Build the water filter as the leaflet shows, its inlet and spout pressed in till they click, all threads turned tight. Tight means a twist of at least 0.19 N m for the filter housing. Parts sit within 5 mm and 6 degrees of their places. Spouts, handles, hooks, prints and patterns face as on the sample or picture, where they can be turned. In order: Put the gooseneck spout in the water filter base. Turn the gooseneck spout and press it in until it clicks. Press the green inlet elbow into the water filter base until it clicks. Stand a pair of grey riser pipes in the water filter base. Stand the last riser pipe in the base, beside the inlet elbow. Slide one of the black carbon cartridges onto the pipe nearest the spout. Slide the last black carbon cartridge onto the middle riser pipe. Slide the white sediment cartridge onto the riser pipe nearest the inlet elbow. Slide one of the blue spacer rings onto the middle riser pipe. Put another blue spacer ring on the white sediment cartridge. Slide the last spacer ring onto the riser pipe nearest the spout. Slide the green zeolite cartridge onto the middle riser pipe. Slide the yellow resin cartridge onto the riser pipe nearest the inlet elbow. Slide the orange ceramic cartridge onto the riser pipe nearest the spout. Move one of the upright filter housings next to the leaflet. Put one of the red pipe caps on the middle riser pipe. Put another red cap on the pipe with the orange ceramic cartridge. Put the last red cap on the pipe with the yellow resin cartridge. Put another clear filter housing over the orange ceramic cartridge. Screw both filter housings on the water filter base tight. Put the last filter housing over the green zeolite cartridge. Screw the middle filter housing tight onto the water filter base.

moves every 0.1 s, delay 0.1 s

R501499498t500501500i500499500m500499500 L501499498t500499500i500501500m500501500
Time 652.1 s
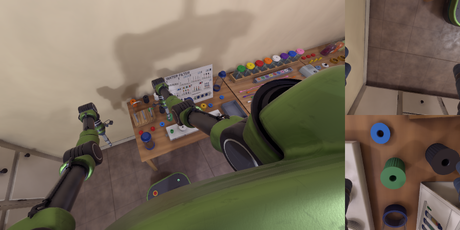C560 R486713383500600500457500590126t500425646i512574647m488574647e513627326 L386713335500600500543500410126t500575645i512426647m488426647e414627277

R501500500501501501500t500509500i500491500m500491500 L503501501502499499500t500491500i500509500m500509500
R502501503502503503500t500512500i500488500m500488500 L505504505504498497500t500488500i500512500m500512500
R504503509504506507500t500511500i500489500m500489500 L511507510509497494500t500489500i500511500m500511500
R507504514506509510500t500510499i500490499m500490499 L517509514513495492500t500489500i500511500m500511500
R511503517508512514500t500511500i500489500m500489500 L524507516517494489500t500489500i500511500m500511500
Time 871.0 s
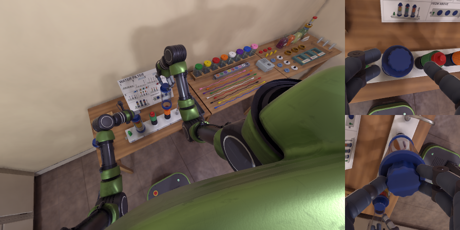C559 R489642383501600497579497438035t500474644i512525646m488525646e525641311 L437672353496585553595487528054t500536645i512465647m488464647e438652239

L500504510475493495500
L500505509475493496500
L500505508476493496500
L501506507477493496500
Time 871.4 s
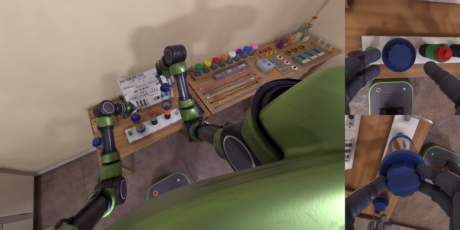C559 R489642383501600497579497438035t500474644i512525646m488525646e525641311 L437674356497596528592492538054t500536645i512465647m488464647e436647254

L501506505479493496500
L500505503482495497500
L500504501487496498500
L500502500492498499500
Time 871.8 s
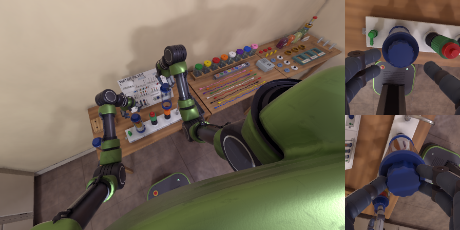C560 R489642383501600497579497438035t500474644i512525646m488525646e526641311 L437676357499600505589498546054t500536645i512465647m488464647e435642264

hold
Rt500519494m500481493
hold
hold
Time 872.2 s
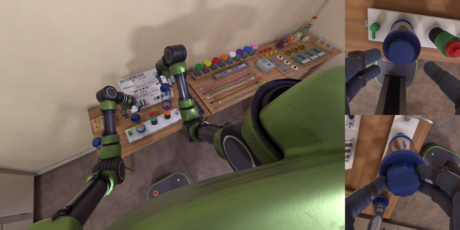C560 R490642383501600497579497438035t500473644i512525646m488525646e526641311 L437677357500600500588500547054t500536645i512465647m488464647e435641265

R500506498501500500500 L500509499
R500513498 L500519500
R500522498 L500527499
R499525498 L500526499
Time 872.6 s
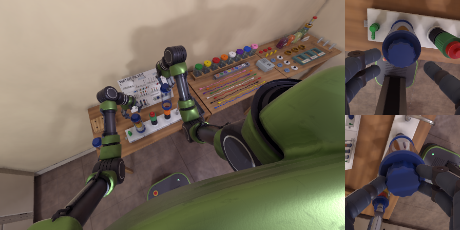C560 R490645383501600498579498438035t500473644i512525646m488525646e526642309 L437680357500600500588500547054t500536645i512465647m488464647e435641265

R500525498 L500519499
R500522498
R500519498
R500516498
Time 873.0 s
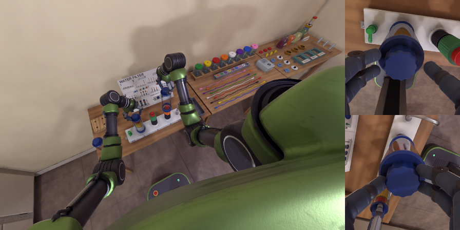C560 R489653383501600498579498438035t500473644i512525646m488525646e528644305 L437686358500600500588500547054t500536645i512465647m488464647e435642264

R500510499
hold
hold
hold
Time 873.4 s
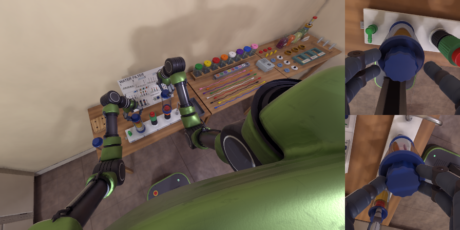C559 R489656383501600498579498438035t500473644i512525646m488525646e528645304 L437686358500600500588500547054t500536645i512465647m488464647e435642264

hold
R500509498501499500500 L500500498t500495500i500505500m500505500
R500520498502498500500
R500534498501492500500 Li500505500m500505500
R500542498501485500500 L499500498t500495500i500505500m500505500
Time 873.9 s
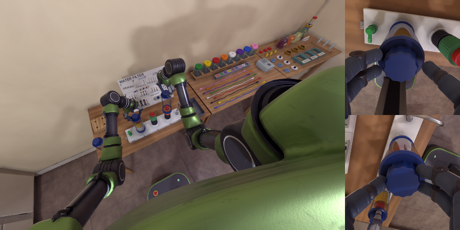C560 R490660383501600499579498439035t500473644i512525646m488525646e529646301 L437686358500600500588500547046t500532645i512469647m488468647e435642264

R500547498500479500500 Lt500495500i500505500m500505500
R500548498501476501500 Li500505500m500505500
R500543498500478501500 Lt500501500i500505500m500505500
R500536498500483501500 Lt500496499i500503499m500503499
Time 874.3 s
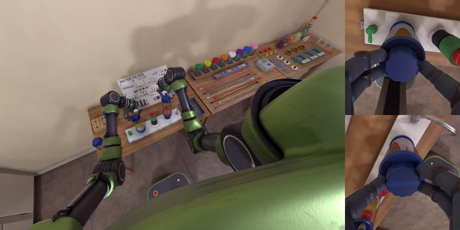C559 R489675383501600499591498458035t500473644i512525646m488525646e531648298 L437687358500600500588500547039t500529645i512473647m488472647e435642264

R500526499500489500500 L500500498500502500500t500487496i500509497m500509497
R500520499 L501501498500506500500t500478492i500515495m500515495
R500516499 L501501498500521500500t500477492i500517495m500516495
R500514498 L500500497500538500500m500516495
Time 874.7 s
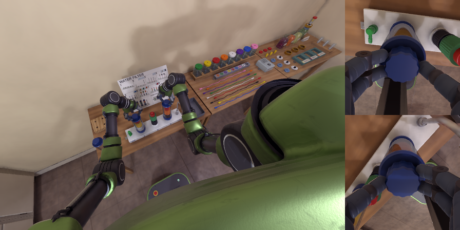C560 R489684383501600499595499469035t500473644i512525646m488525646e532648297 L437687357500600500590500544036t500527644i512474646m488474646e435641265

R500510498501502500500 L500500497500551500500i500517495
R500505498501507500500 L500500497500554499500
R500501498500522500500 L500500497500541499500
R499501498500538500500
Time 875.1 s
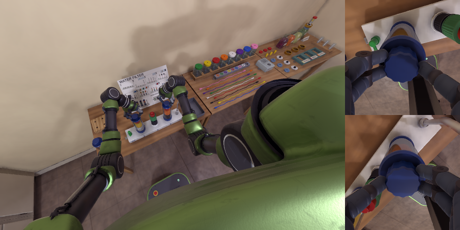C560 R489687383501600500594499466035t500473644i512525646m488525646e532649296 L437687357499600500600501495035t500527644i512474646m488474646e433636273

R499501498500551500500
R499501498500554500500
R499500498501541501500
R499500498501525501500
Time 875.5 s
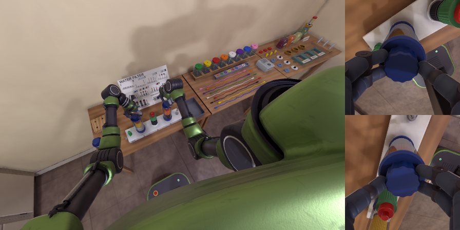C559 R490687383501600499566498425035t500473644i512525646m488525646e532650291 L437687357500600501598500481035t500526644i512474646m488474646e433635274

hold
R499500498500504500500
hold
hold
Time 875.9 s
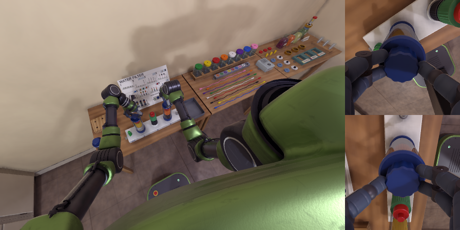C560 R490687383500600499555499416035t500473644i512525646m488525646e531650290 L437687357500600500598500481035t500526644i512474646m488474646e433635274

R499500499501498500500t500515496i500486496m500486496 L500499498500498500500t500484495i500513496m500513497
R499500499501493500500t500505499i500495499m500495499 L500499498500493500500t500495499i500505499m500504499
R499500499501474501500t500499500i500501500m500501500 L499500498500474500500t500501500i500499500m500499500
R499500498500454500500t500498500i500502500m500502500 L499500499500453500500t500502500i500498500m500498500
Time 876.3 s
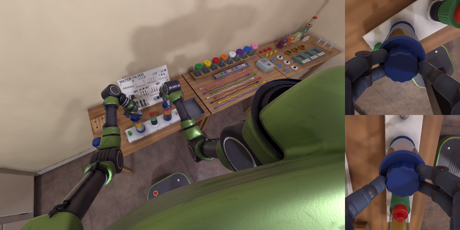C559 R489687383500600500561500421037t500472645i512526646m488526646e532650291 L437687357499600500599501488037t500528644i512473646m488472646e433636274

R499500498500437501500t500498500i500502500m500502500 L499500499500436500500
R499500498500429501500 L499499499500428499500
R498498499500426502500 L500498500501425499500
R499498499500425502500 L500498500501425499500
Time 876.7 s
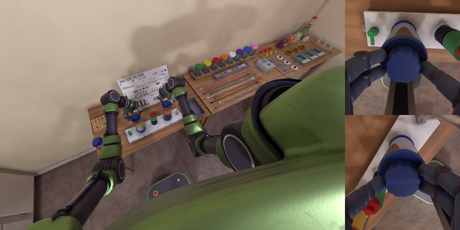C559 R489687383501600500598499479041t500470645i512528646m488527646e532648298 L437687357499600499583502556041t500530645i512472646m488471646e435642263

R499498499500424501500 L500499500502425500500
R499498499500428501500t500501500i500499500 L500499500502429500500
R498498498500447501500 L500498500502448500500t500498500
L500498500502470500500
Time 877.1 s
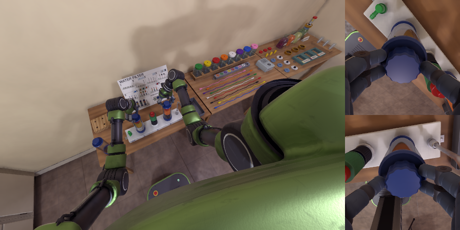C560 R489687383500600500585500553041t500470645i512528646m488528646e529643309 L436687357500600499522501598041t500530645i512472646m488471646e439646255

R499498498499487501500 Lt500498500
Lt500499500
hold
Rm500498500 Lt500500499
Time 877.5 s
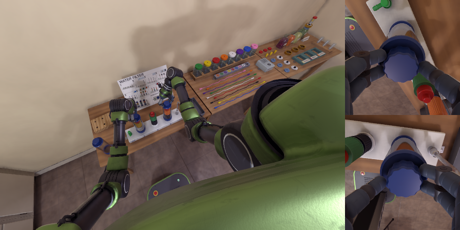C559 R489687383499600499578501562041t500471645i512529647m488529646e528641311 L437687358500600500511500599040t500529645i512472646m488471646e440647255

Rt500502501i500499500m500501501 Lt500502501i500503501m500503501
R499499499501502500500t500504500i500496499m500497500 L500499498500501500500t500494499i500506499m500505499
R499499499501507500500t500511497i500490497m500491498 L500499498500506500500t500485496i500512497m500512497
R500499499501526499500t500518494i500484496m500484496 L500500498500525500500t500478493i500517495m500516495
R500499499500546500500t500516494 L500500498500546500500t500481494i500515496m500514496
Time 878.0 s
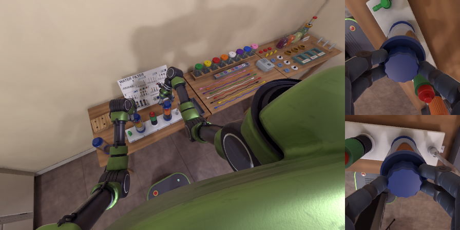C560 R489687383500600500583500556036t500474644i512527646m488527646e529642310 L437687358500600500518500598035t500527644i512474646m488474646e440646255

R500499499500563500500t500516495i500485496m500485496 L500500498500563500500
R500499499500571500500t500515496i500487497m500487497 L500499498500572499500t500483495i500513496m500512497
R500499499500574500500t500514496i500488497m500488497 L500499498500575499500t500485496i500512497
R500499499501575500500t500513496i500489497m500489497 L500500497500576499500i500511497m500510498
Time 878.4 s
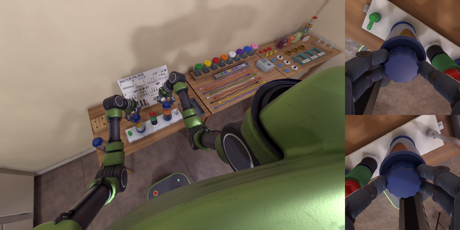C560 R489687383501600499599499488035t500474644i512526646m488527646e531647300 L437687357499600499577501564035t500527644i512475646m488474646e436643261

R500499499501576500500t500512497i500490498m500490498 L500499497500576499500t500486496
R500499499502572500500t500511497 L500499497500573498500t500486497i500510498m500509498
R500499499502553501500i500491498m500491498 L500499497500554498500t500487497
Li500509498
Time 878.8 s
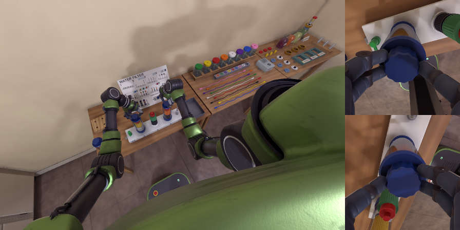C560 R489687383500600499564499423036t500473644i512526646m488527647e532650291 L437687357499600501600501492035t500527645i512474646m488474646e433636272

Rt500510498 Lt500488497m500509498
Ri500492498m500492498 Lt500489497m500508498
Rt500509498
Li500509498
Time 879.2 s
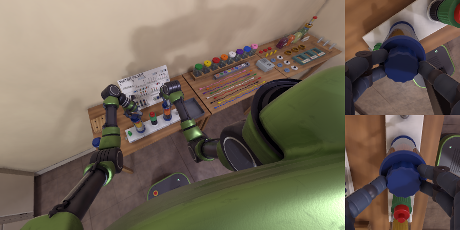C560 R489687383500600500555500417036t500473645i512526646m488527647e532650290 L437687357500600500598500481036t500527645i512474647m488474646e433635274

Rt500507499i500494499m500494499 Lt500492499i500506499m500506499
R499499498500499500500t500502500i500498500m500498500 L500499498500498500500t500497500i500502500m500502500
R499499498500493500500t500499500i500501500m500501500 L500499498500493500500t500501500i500499500m500499500
R499499498500475500500t500498500i500502500m500502500 L500500498500474500500t500502500i500498500m500498500
R499500498500454499500t500498500i500502500m500502500 L499500499500454500500
R499499498500437500500 L499500499500437500500
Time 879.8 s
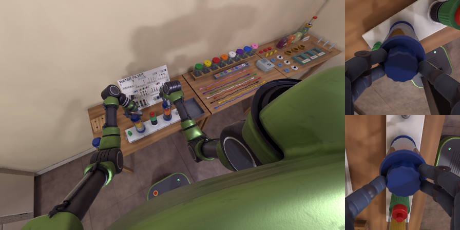C560 R489687383500600500566500424040t500471645i512528647m488528647e532650291 L437687357500600500600500495040t500529645i512472647m488471647e434637271

R500499498500429500500 L499499499500429500500
R499498499500426501500 L500499499501426500500
R500498499500425501500 L500499500501425500500t500499499
R499498499500424502500 L500499500501425500500
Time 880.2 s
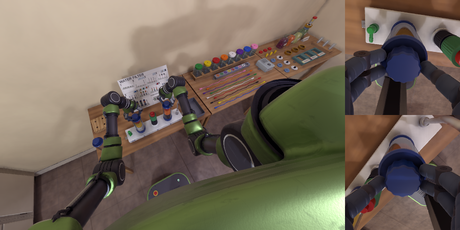C559 R489688383501600500599499489042t500470645i512529647m488529647e531647301 L437688357499600499577502564042t500530645i512472647m488471647e436644260

R499498499500428502500m500501500 L500498500502429500500
R499498498499447502500 L500498500502448499500
Rt500499500 L500498500502470500500
Ri500501500
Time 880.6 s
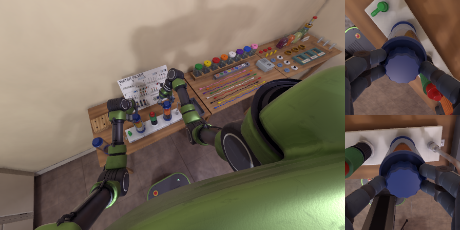C560 R489687383500600500582500557042t500470645i512529647m488530647e528642310 L436687357500600499517501599041t500530644i512472647m488471647e440646255

R500499498500496500500 L500499498501496500500i500499500
hold
hold
L500499499
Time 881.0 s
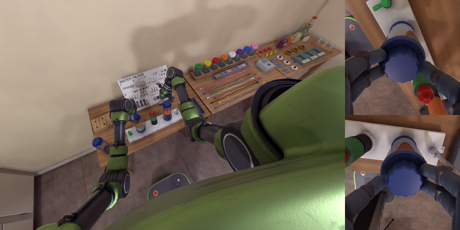C559 R489687383499600500579501562043t500470645i512530647m488530647e528642311 L437687358500600500511500599041t500530644i512471647m488471647e440647255

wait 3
R500500499
hold
hold
Lt500501501i500499500m500499500
R500499499
hold
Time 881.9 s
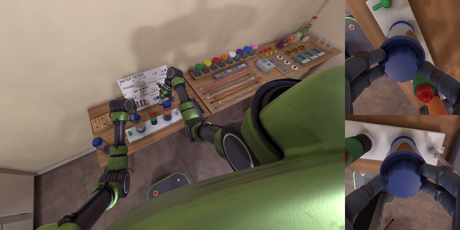C559 R489688383499600500579501562043t500470645i512530647m488530647e528642311 L437687358500600500511500599043t500531645i512470647m488470647e440647255

hold
R500499499500502500500t500504501i500495500m500494500 L500500498500501500500t500499500i500502499m500502500
R500499499500506500500 L500500498500506500500t500491498i500508498m500507498
R500499499500525500500t500505500i500495500 L500500498499525500500t500498500i500502500m500502500
R500499499500546499500t500505498i500496499m500496499 L500500498499546500500t500490498i500508499m500507499
R499500499500564500500t500513495i500491497m500490496 L501499498500563500500t500483495i500513497m500513497
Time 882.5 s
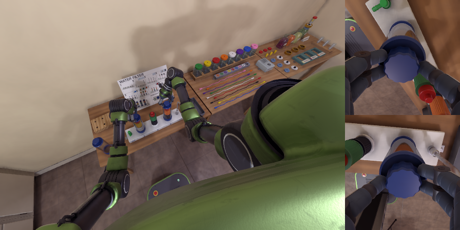C560 R489687383500600500586500551038t500472646i512527647m488527647e529643308 L437687357500600499523501597038t500528645i512473646m488473646e439646256

R499500499500572500500t500518493i500487496m500486495 L501499498501572500500t500480493i500515496m500515496
R499499499501574501500t500517494i500489496m500487496 L501499498501575499500t500481494
R500498499501575500500t500519494i500487496m500485496 L501499498500576499500t500483495i500512497m500512497
R500498499501575501500t500520493i500485495m500484495 L501499497500576499500t500485496i500510497m500510497
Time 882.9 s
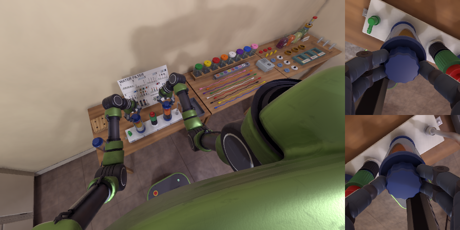C560 R489688383501600499598499478035t500474645i512526646m488526646e532648297 L437688357498600500583502555035t500527644i512475646m488474646e435642264

R500498499501571501500 L500499497500572498500t500487497m500510498
R500498499502552501500 L500499497500553498500i500509498m500509498
R499498499502531500500 L500499497500531498500t500488497
Li500508498m500508498
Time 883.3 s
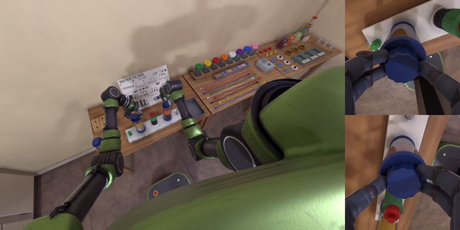C560 R490688383500600499560500420035t500474644i512526646m488526646e532650290 L437688357500600501599501488035t500527645i512475646m488474646e433635273

Lt500489497
Li500508498
Lm500507498
Rt500515495i500488497m500487497 Lt500492498i500506499m500506499
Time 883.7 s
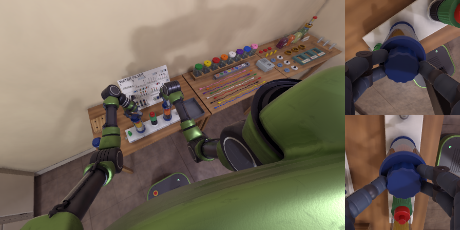C560 R490688383500600500554500416035t500474644i512526646m488526646e532650290 L437688357500600501598500481036t500527645i512474646m488474646e433635274

R499498499500497500500t500505499i500496499m500496499 L500499497499498500500t500497500i500502500m500502500
R499498499500492500500t500499500i500501500m500501500 L500499498500493500500t500501500i500499500m500499500
R499498498500474500500t500498500i500502500m500502500 L500499498500474500500t500502500i500498500m500498500
R500498497500453500500t500498500 L500500498500453500500t500502500
R500499497500437500500 L499500499500436500500
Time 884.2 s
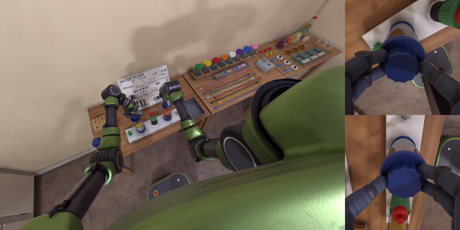C560 R489688383501600500565500424039t500472645i512529646m488529646e532650291 L437688357500600500600500494040t500529645i512472647m488472646e434637271

R500499498500428501500 L500499499500428500500
R499499499500426501500 L500498500501426500500
R499499499500425502500 L500498500501425500500
R499498499500425502500 L500499500501425500500t500499499
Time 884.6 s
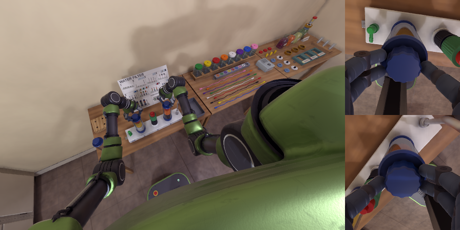C559 R489688383501600500599499489041t500471645i512528646m488529646e531647301 L437688357499600499577502564042t500531645i512472647m488471646e436644260

R499498498499428502500 L500499500502429500500
R499498498499447501500 L500498500502448500500
R499498498499469501500 L500498500502470500500
L501498499502487500500
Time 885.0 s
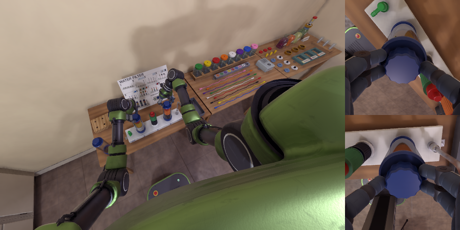C560 R489688383500600500582500557041t500471645i512528646m488529646e528642310 L436688357500600499517501599041t500530644i512472647m488471646e440646255

Li500499500
hold
L500499499500500500500
Rt500502501i500501500m500497500 Lt500498501i500503500m500503500
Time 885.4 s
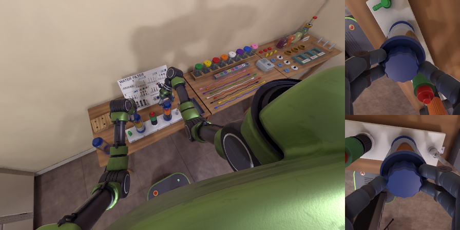C559 R489688383499600500579501562041t500471645i512529646m488529646e528641311 L437687358500600500510500599041t500530644i512471647m488471646e440647255

R500499499500502500500t500504500i500497500 L499500499500502500500m500502500
R500499499501507500500t500511497i500491498m500490498 L499500498500507500500t500492498i500508498m500507498
R500499499501525499500t500519493i500484496m500485495 L500500498500525500500t500484495i500514496m500513496
R500500499501546499500m500485495 L500500498499546500500t500481493i500516495m500516495
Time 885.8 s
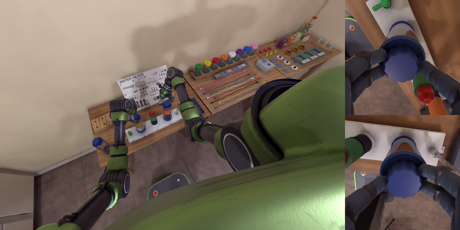C559 R489688383499600500581501559036t500474645i512527646m488527646e529642310 L437688358500600500514500599037t500528645i512473646m488473646e440647255

R500499499500563500500t500515495i500488497m500486496 L500500498500563500500t500484495i500513496m500513497
R500499500500572500500t500511497i500491498m500490498 L501499498500572499500t500483495i500514496m500514497
R500499500500575501500t500512497i500490498m500489498 L501499498501575499500t500484496i500513497m500513498
R500499499501575501500t500514497 L501499498500576499500m500512497
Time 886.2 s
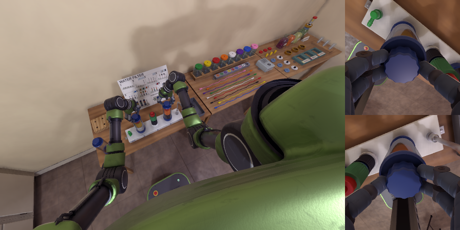C559 R489688383501600499600499498035t500474644i512526646m488526646e531647300 L437688357499600499570501571035t500527644i512475646m488474646e436643261

R500499499501575501500t500514496i500489497m500488497 L500499497500576499500t500485496i500512497
R500499499502571500500t500512497i500491498m500490497 L500499497500573499500t500486496i500511497m500510497
R500499500502553501500 L500499497500553498500t500487497i500510498m500509498
R499499499502531500500m500491498 L501499497499531498500t500488497i500509498
